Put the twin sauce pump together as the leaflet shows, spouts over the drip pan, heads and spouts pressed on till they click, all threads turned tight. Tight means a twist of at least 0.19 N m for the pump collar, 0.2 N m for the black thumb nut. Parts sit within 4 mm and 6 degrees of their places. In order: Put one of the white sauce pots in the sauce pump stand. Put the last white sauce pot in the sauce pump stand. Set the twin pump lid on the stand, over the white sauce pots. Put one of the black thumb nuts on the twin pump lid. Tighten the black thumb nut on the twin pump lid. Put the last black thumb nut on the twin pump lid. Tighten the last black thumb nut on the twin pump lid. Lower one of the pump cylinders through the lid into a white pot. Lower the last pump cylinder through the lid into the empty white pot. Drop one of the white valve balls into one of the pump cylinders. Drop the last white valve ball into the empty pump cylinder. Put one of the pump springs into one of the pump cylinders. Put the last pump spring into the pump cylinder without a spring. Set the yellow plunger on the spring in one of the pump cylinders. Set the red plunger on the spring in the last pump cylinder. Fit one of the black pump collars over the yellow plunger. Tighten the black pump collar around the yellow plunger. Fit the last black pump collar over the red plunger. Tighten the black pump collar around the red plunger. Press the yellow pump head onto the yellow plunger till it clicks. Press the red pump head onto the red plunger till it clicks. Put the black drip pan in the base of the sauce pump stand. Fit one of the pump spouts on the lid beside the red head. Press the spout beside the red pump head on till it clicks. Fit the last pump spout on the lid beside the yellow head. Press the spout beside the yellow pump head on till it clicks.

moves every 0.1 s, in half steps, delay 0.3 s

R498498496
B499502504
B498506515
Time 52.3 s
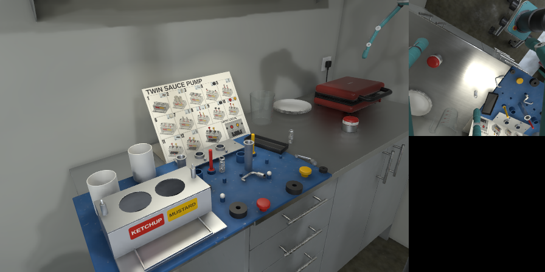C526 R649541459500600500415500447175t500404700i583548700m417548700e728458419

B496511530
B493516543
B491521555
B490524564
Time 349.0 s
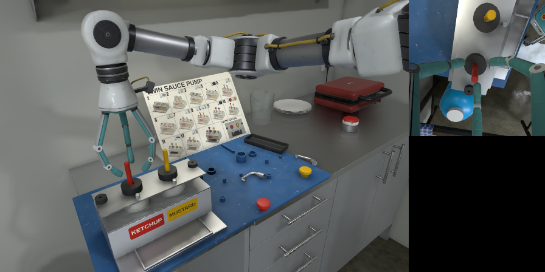C526 R453578380500600500527500404051t500469699i528516699m472517699e527529424

R617518547499498498500
R619532546
R616538545
R615542543
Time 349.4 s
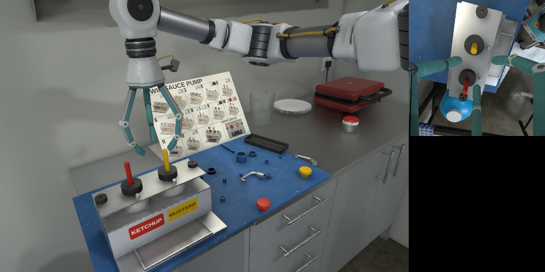C526 R469571387499600500527500404059t500464700i531518699m469518699e538523433

R615544543
R615544543
R614544544
R614544544
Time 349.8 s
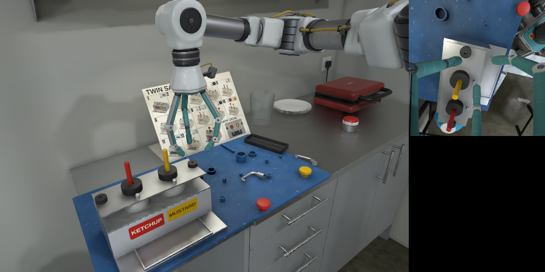C526 R490578396499600500528500404059t500464700i531518699m469518699e561519443

R614544544500498500500e631420495
R614544544
R613544542
R615544543
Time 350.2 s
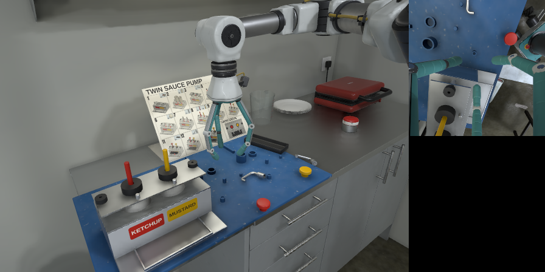C526 R511587404500600500528500404059t500464700i531518699m469518699e585507447

R615544543
R614544544e598442458
R614544544e590452455
R614544544e584460454
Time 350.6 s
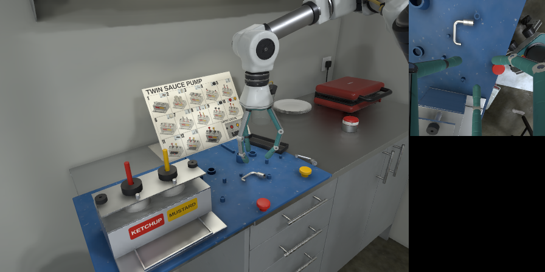C526 R532596413499600500529500404059t500464700i531518699m469518699e607493443

R614546544
R611544543
R604542542
R592540537502498499500e545490469
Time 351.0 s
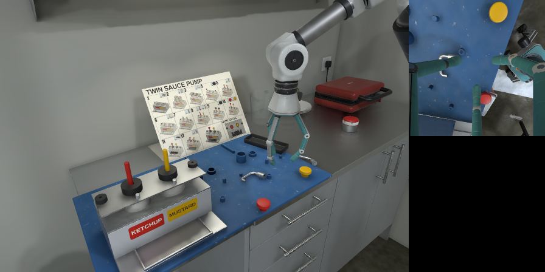C526 R553604421499600500529500404059t500464700i531518699m469518699e624483435

R569536526
R544530516
R521518507
hold
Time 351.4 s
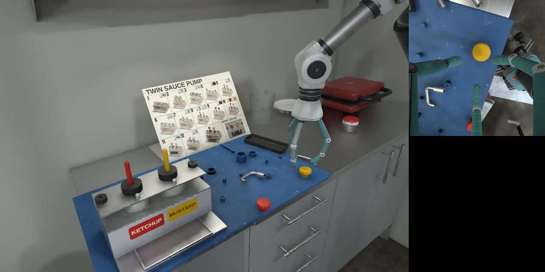C526 R571613429499600500530500404059t500464700i531518699m469518699e635477427

hold
hold
hold
hold
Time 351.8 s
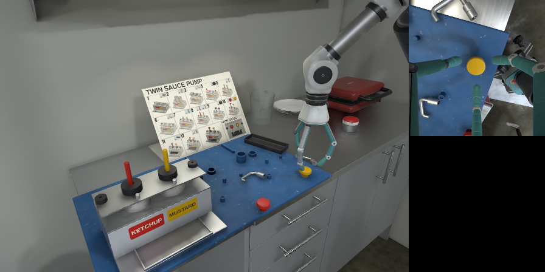C526 R576616430499600500530500405059t500464700i531518699m469518699e637478426

R496498497
hold
R496498497
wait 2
R498506496t500501500i499500500m501500500
R497514495t500505499i494497499m506497499
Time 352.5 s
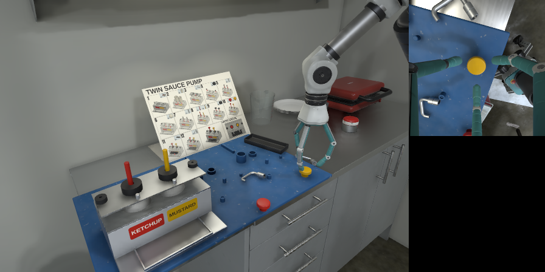C526 R575616430500600500530500405059t500464700i531518699m469518699e637478426

R496524496t500501500i499499500m501499500
R496528497
R498524496
R500516496
R500508496
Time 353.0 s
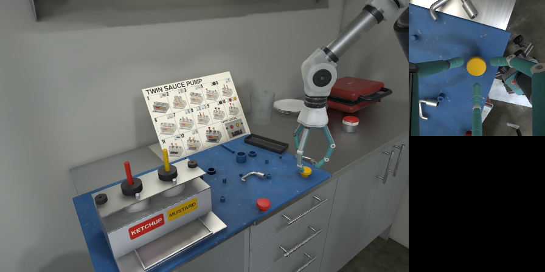C526 R575618430500600500530500405051t500467699i528516699m472516699e635479428

hold
hold
hold
Rt500503500i498499500m502499500
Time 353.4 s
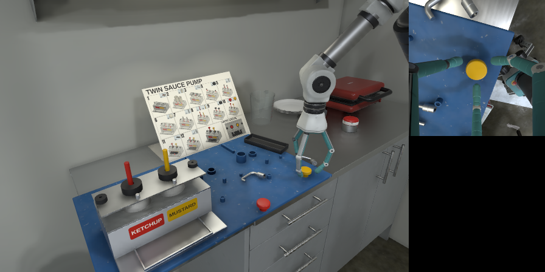C526 R575622430500600500530500405055t500466700i530517699m470517699e633481430

Rt500505500i496498500m504498500
Rt500505500i496498500m504498500
Rt500505500i496498500m504498500
Rt500505500i496498500m504498500
Rt500505500i496498500m504498500
Rt500505500i496498500m504498500
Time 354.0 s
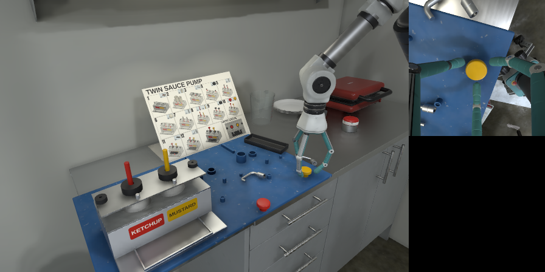C526 R575622430500600500530500405047t500470700i527515699m474515699e633481430

Rt500505500i496498500m504498500
Rt500505500i496498500m504498500
Rt500503499i497498499m503498499
Rt500507497i490494497m509494497
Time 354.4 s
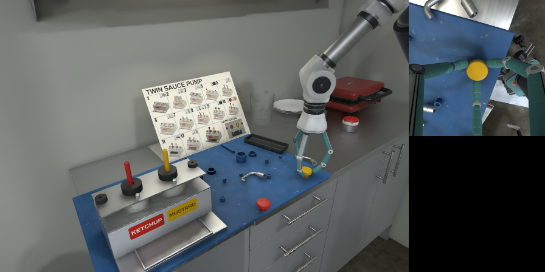C526 R575622430500600500530500405036t500477700i522512699m479512699e633481430

R499498498t500513495i484490494m516490494
R496496497t500514496i482490494m517490494
R487482493
R473466487t500512497
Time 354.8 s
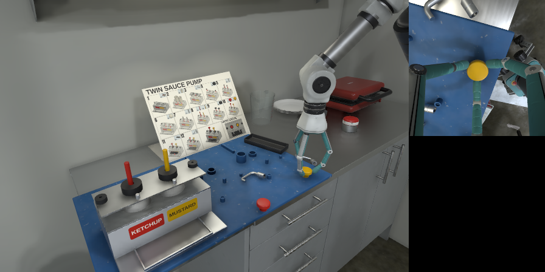C526 R575622430500600500530500405032t500479699i520512699m480512699e633481430

R446452478i483489494m517490494e490504507
R420446469e476514519
R400442460e459522529
R391442456e446528536
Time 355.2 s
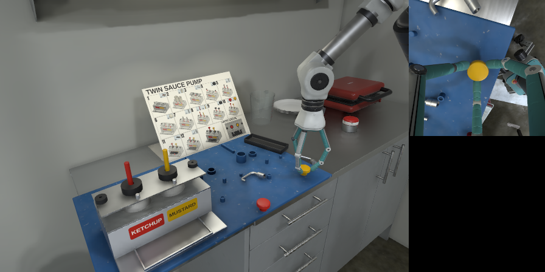C526 R572619429500600500530500405031t500480699i520512699m481512699e633480429

R388440455e441532538
R388440455e432538538
R388440455e426544539
R388440455
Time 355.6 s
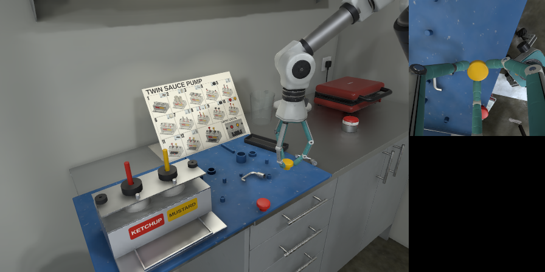C526 R554608423500600500530501405031t500480699i520512699m481512699e627483434

R388440455
R389440457
R389440457
R390440454
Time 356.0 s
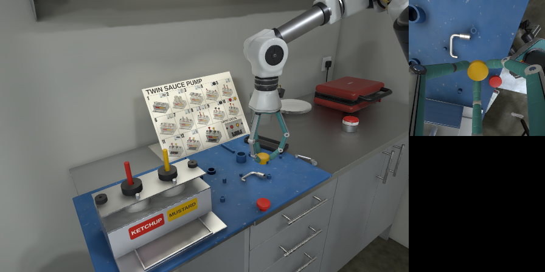C526 R533598415500600500530500405031t500480699i520512699m481512699e614491441

R390440454
R390440454500500500500
R391440456
R391440456
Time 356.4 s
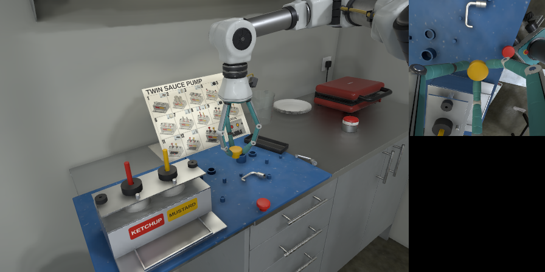C526 R513587408500600500530500405031t500480699i520512699m481512699e594502446

R391440456e372548472
R395440454
R401446458
R412456461
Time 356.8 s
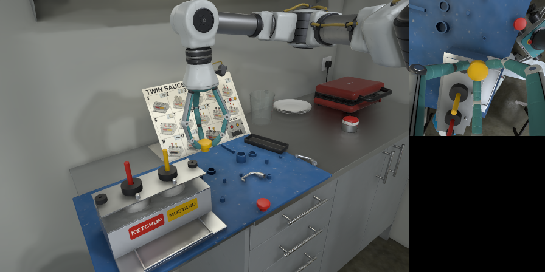C526 R492576400500600500530499405031t500480699i520512699m481512699e570515445

R435480472
R459502480
R482510491i482490494
hold
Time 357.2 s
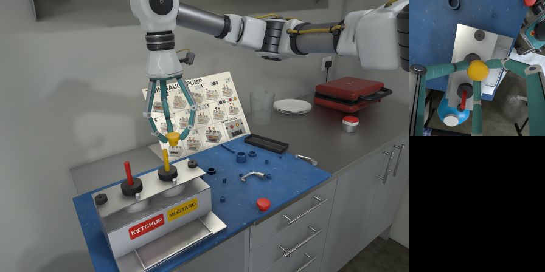C526 R474567393501600500530499405031t500480699i520512699m481512699e548521438

hold
hold
R503498496
hold
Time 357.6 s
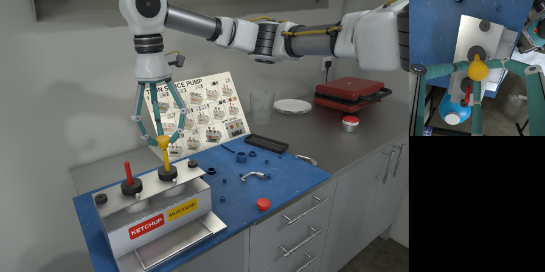C526 R470569392500600500530500405031t500480699i520512699m481512699e542522435

hold
R505498497
R507496496
R507496496
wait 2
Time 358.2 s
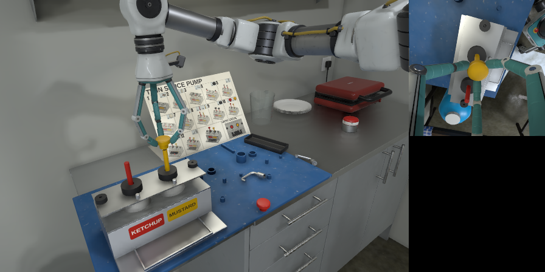C526 R470569392500600500530500405031t500480699i520512699m481512699e542522435

hold
R502500499
R503504501
R501508502
R503510501
R502510499
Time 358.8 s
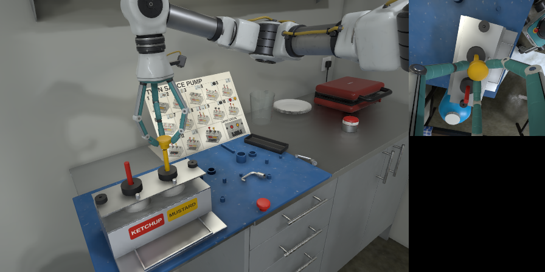C526 R470569392500600500530500405031t500480699i520512699m481512699e543522436

R503508496
R503496496
hold
hold
